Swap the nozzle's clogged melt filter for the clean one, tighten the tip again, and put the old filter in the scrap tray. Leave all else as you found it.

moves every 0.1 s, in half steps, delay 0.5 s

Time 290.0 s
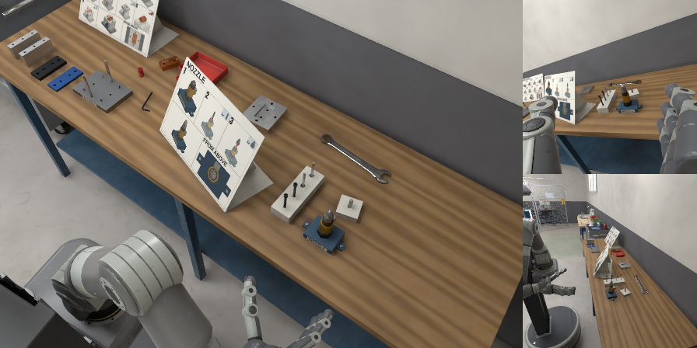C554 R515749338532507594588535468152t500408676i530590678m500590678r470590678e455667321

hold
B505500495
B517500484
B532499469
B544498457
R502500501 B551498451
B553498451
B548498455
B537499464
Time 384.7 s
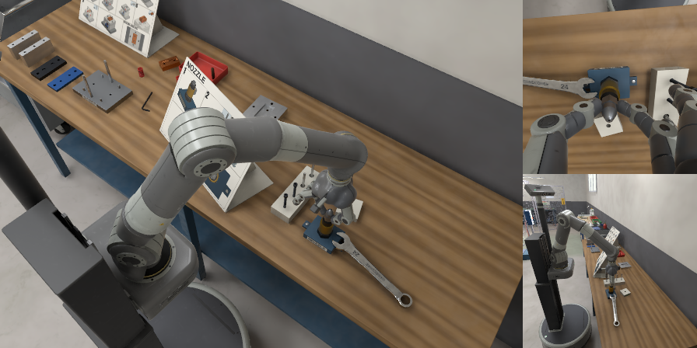C554 R549781415500600500435500576018t500477675i530595676m500519678r470595676e475659377

R500498500500602500500
R500500498500602502500
R500500498500602500500
R500500498500602500500e498498510
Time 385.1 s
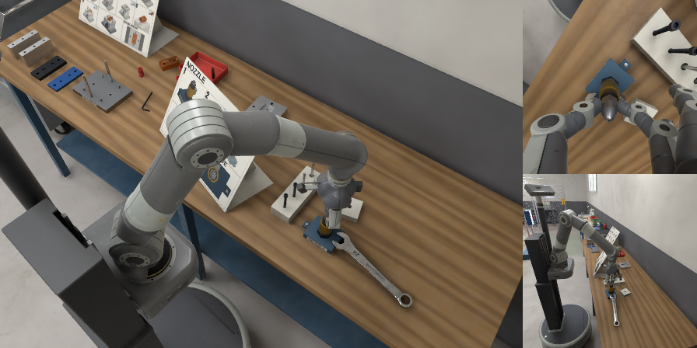C554 R549781415500600500508500600018t500477675i530595676m500519678r470595676e473658382

R500500498500602500500
R500500498500602500500
R500498500500602500500
R498500500500604500500
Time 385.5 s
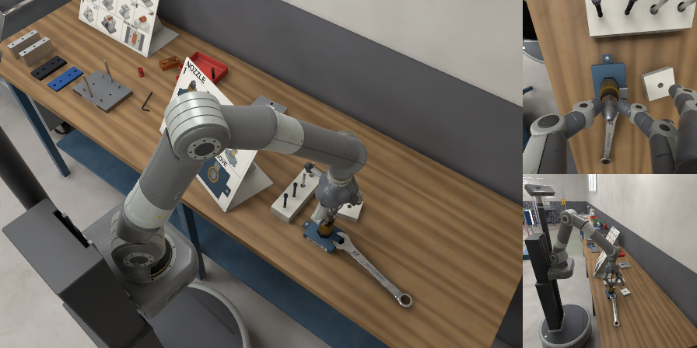C554 R550781415500600500577500564018t500477675i530595676m500519678r470595676e472658386

R498500498500604500500
R498498498500602498500
R498500500500602498500
R498500500500602500500
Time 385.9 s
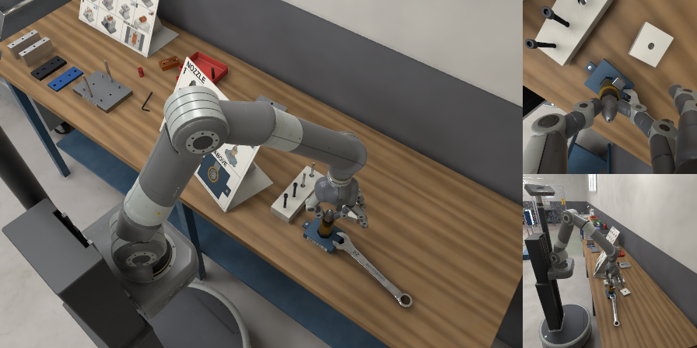C554 R550781415500600500600500491018t500477675i530595676m500519678r470595676e471658389

R498500500500602500500
R498500500500602500500
R498500500502602500500
R500500500502604500500e496502511
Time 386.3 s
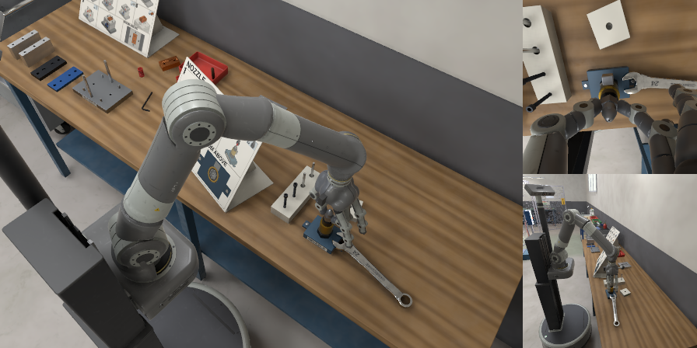C554 R550781415501600500563500422018t500477675i530595676m500519678r470595676e470658393

R498498500500604500500
R498498500500602500500
R500500502500602500500
R500500502500602500500t500511496m500484494
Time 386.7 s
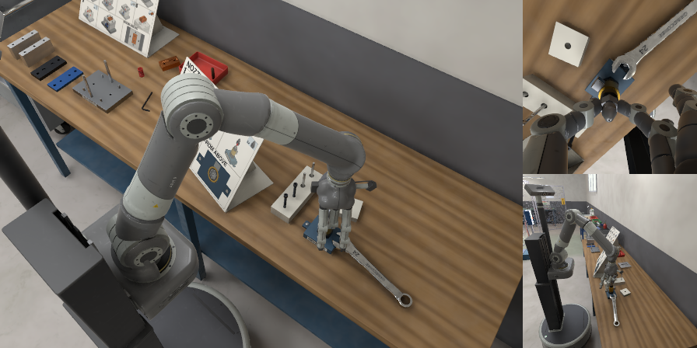C554 R550781414500600500489500401018t500477675i530595676m500519678r470595676e468658397

R500500502500592500500t500505498m500492497
R500500500500574500500t500499500m500499500
R500500500500546500500t500498500m500501500
R500500500500518500500t500497500m500503500
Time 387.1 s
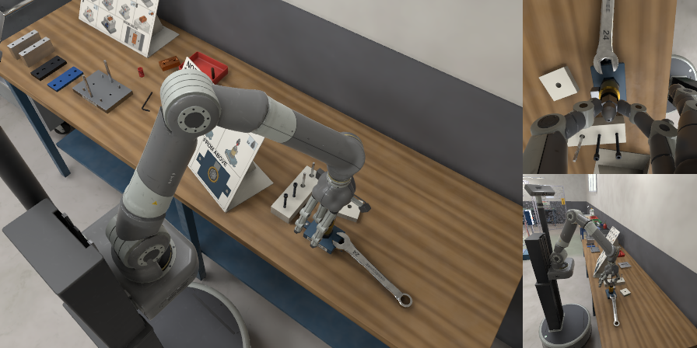C554 R549781414500600500421500438019t500477676i530595676m500519678r470595676e467659401

Rt500496500m500503500
R500500500498500500500t500495500i500510495m500507500r500510495
Rt500497500i500517491m500505500r500517491
Ri500520488r500520488
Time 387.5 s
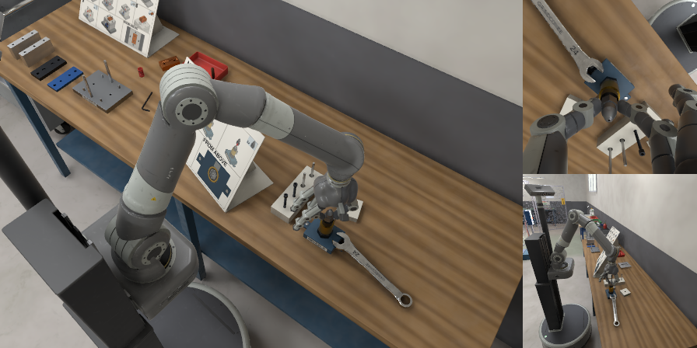C554 R549781415500600500400500497021t500476676i530595676m500520678r470595676e466660406

Ri500516489r500516489
R500500498500484500500i500513490r500514490
R500500500500460500500i500510492r500510492
R500500500500432500500
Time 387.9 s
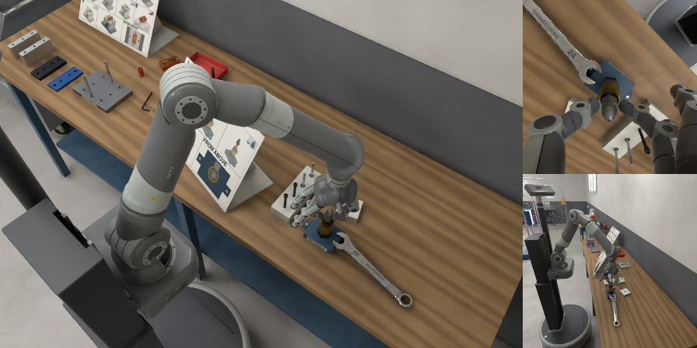C554 R549781415500600500400500501030t500472676i530599674m500525679r470599674e466660407

R500500500500410500500
R500500500500400500500
R500498498500398500500i500501499r500501499e508494471
R500498498500398500500
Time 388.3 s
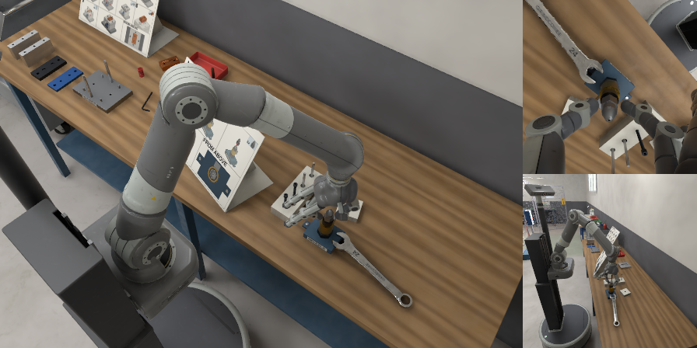C554 R549781415500600500400500492033t500471676i530620661m500527678r470620661e466660407

R500500498500398500500
R500500502500398502500
R502500502500398502500
R502500500500398500500
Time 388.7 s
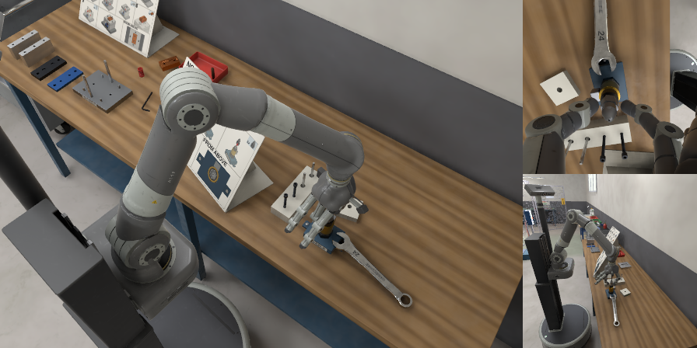C554 R549781415501600500428500430033t500471676i530624658m500527678r470624657e467659402

R500500498500398500500
R498498500500398500500
R500500500500398500500
R500500500500398500500
